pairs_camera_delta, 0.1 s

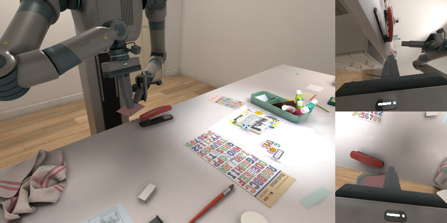R -139 -23 786, 13 93 34, -71 33 -62, 0. L -147 -42 961, -10 54 -84, 1 -84 -54, 0. Camera 465, 2 -88 -48

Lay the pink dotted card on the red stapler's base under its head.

R: position x=+1 y=+0 z=+0 rotation rx=+0.1 ry=+0.0 rz=-0.1 | L: position x=+53 y=-26 z=+39 rotation rx=+1.5 ry=+0.0 rz=+0.0
